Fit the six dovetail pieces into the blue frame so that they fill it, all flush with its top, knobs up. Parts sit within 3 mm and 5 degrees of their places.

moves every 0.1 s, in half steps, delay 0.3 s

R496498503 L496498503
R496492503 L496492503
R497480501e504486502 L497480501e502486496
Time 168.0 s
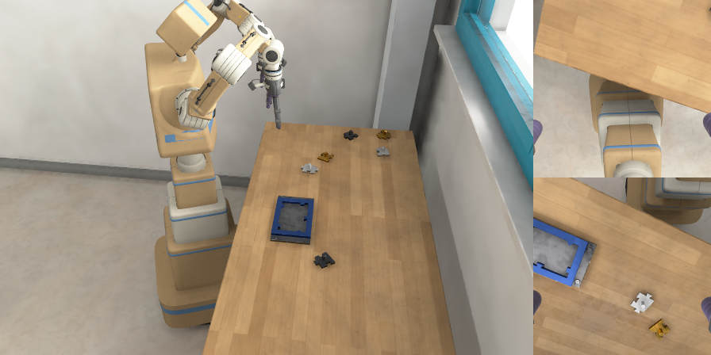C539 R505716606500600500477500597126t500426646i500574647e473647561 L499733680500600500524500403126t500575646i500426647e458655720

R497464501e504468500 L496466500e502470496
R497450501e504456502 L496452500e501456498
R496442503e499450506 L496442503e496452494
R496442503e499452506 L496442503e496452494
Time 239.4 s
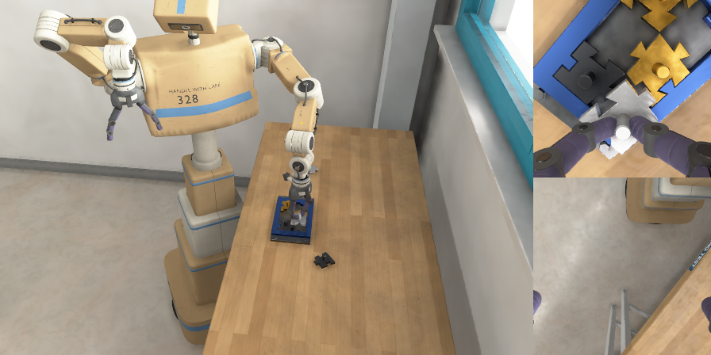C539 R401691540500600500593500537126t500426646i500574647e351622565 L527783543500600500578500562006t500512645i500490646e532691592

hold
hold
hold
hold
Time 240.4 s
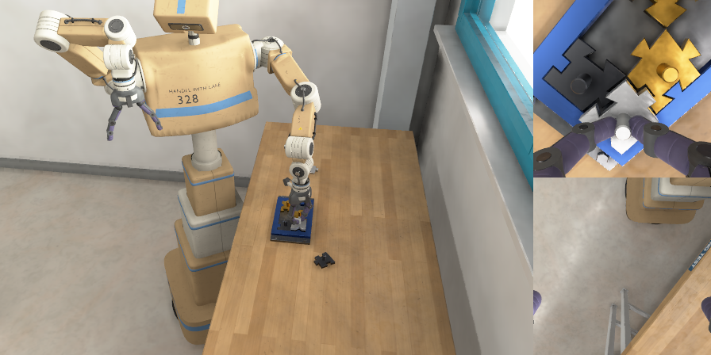C539 R401691540500600500593500537126t500426646i500574647e351622565 L528787544500600500578500562006t500512645i500490646e533693592

L498502504500504500500
L498504504
L500502504
L500502504
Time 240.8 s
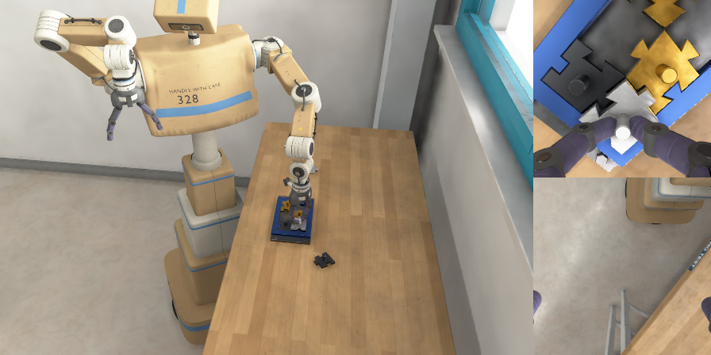C539 R401691540500600500593500537126t500426646i500574647e351622565 L528787544500600500579500561006t500512645i500490646e532693592

L500502504
L500506504
L500506504
L500506504
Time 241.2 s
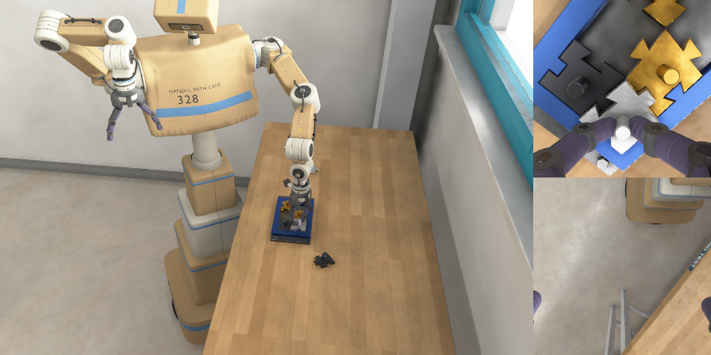C539 R401691540500600500593500537126t500426646i500574647e351622565 L528789544500600500579500561006t500512645i500490646e532694592

L500504504
hold
hold
hold
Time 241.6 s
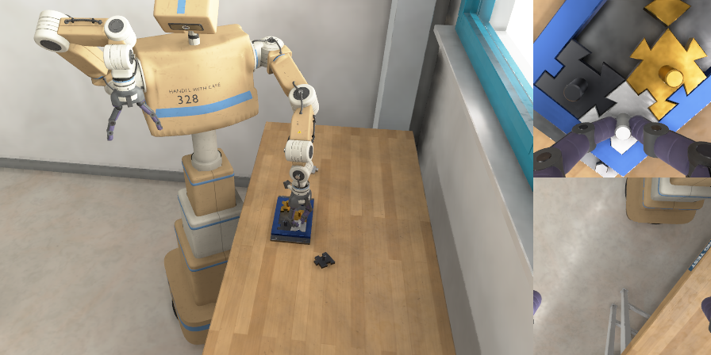C539 R401691540500600500593500537126t500426646i500574647e351622565 L528790544500600500579500561006t500512645i500490646e531695592

Lt500488495i500517492
Lt500501500i500501500
Lt500502500i500498500
Lt500504500i500496500
Lt500504500i500496500
Li500497500
Lt500501500i500496500
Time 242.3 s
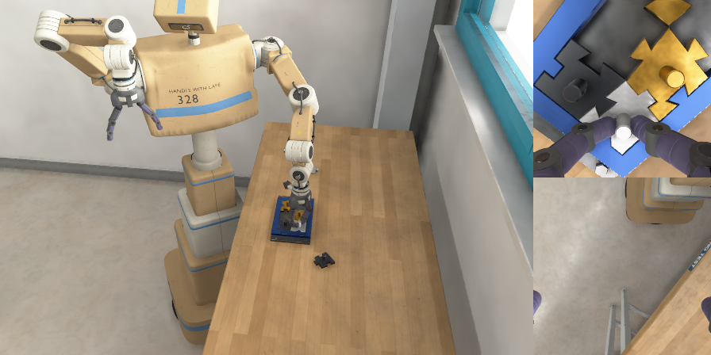C539 R401691540500600500593500537126t500426646i500574647e351622565 L528790543500600500579500561012t500516645i500487646e531695592

Lt500501500
Li500497500
hold
Lt500501501
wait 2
L500484504t500501500i500498501
L500464504
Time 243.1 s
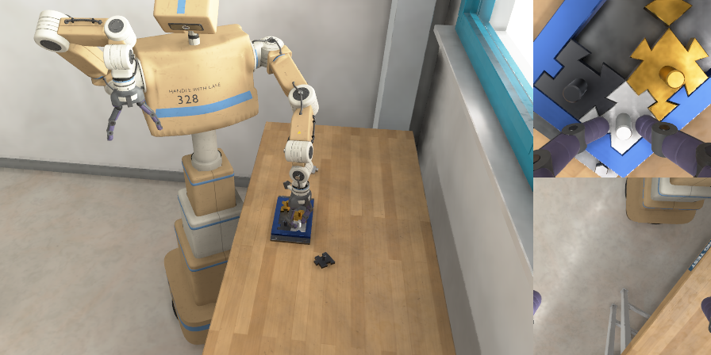C539 R401691540500600500593500537126t500426646i500574647e351622565 L528791543500600500579500561021t500520646i500482646e531695592

L500434504e521454499
L500412504t500501500i500499500
L501422507
L499446506e505464498
L500474504e495480496
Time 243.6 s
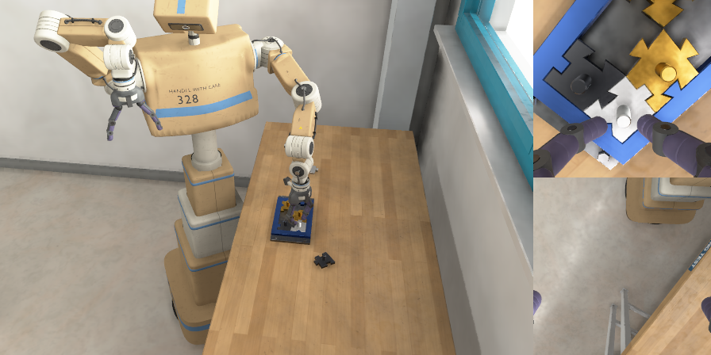C539 R401691540500600500593500537126t500426646i500574647e351622565 L527782543500600499579500561024t500521646i500480647e535687592

Le491490496
hold
hold
hold
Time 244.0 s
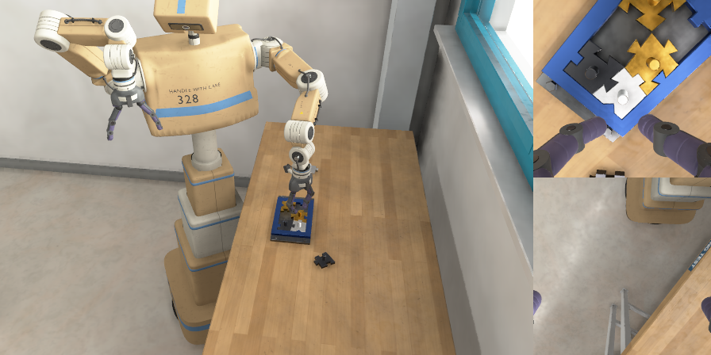C539 R401691540500600500593500537126t500426646i500574647e351622565 L528773544500600500579500561025t500521646i500480647e537682593

hold
B502499500
B506494502
B512488504
B518482507
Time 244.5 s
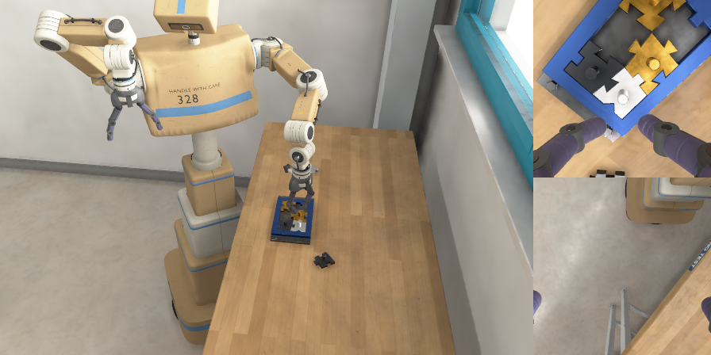C539 R401691540500600500593500537126t500426646i500574647e351622564 L528773543500600500579500561025t500521646i500480647e537682592

B524476509
B530470511
B535466512
B539462514
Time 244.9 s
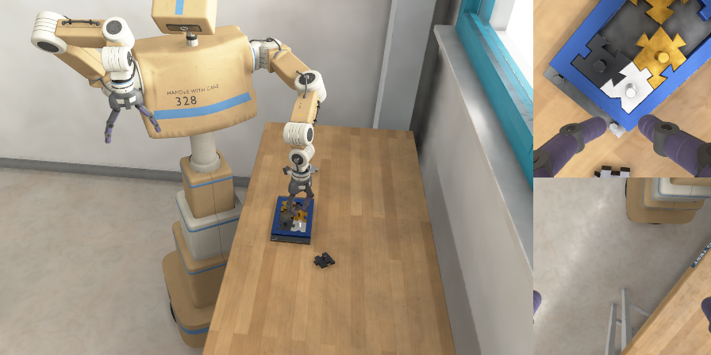C539 R400691533500600500592500539126t500426646i500574647e349622554 L526773538500600500578500562025t500521646i500480647e533682585

B542459515
B542458515
B544457515
B543458515
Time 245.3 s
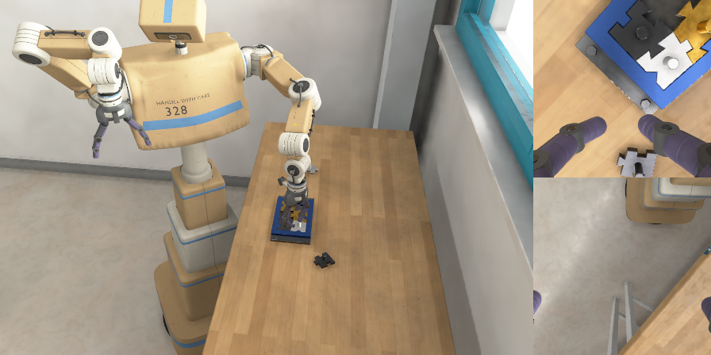C539 R396691512500600500591500542126t500426646i500574647e344622531 L522773522500600500576500565025t500521646i500480647e527682569

B542459515
B541460514
B536465513
B532468512
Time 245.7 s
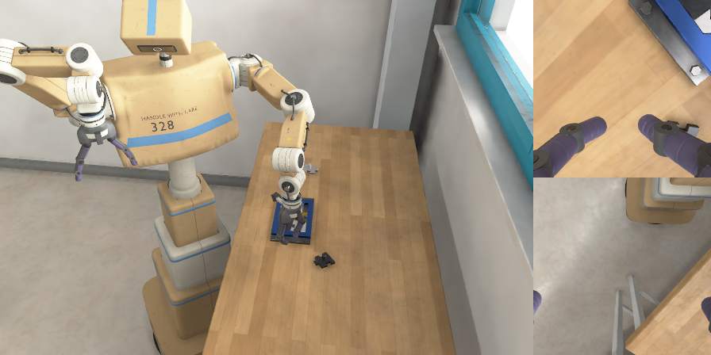C539 R391691488500600500589500546126t500426646i500574647e339622504 L517773503500600500573500568025t500521646i500480647e521682550

B527473510
B521480507
B515485505
B508492503
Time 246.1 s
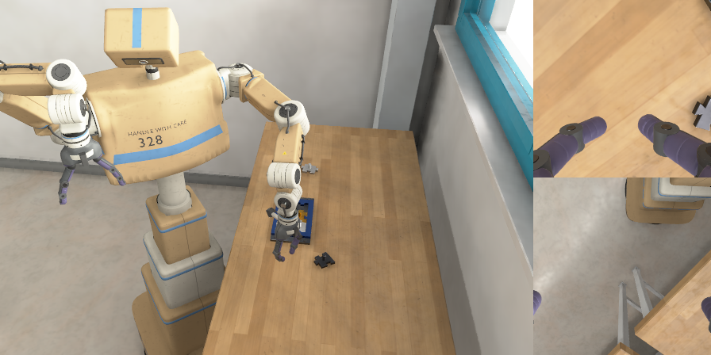C539 R389691467500600501587500549126t500426646i500574647e336622484 L514773487500600500571500571025t500521646i500480647e517681536

hold
hold
hold
hold
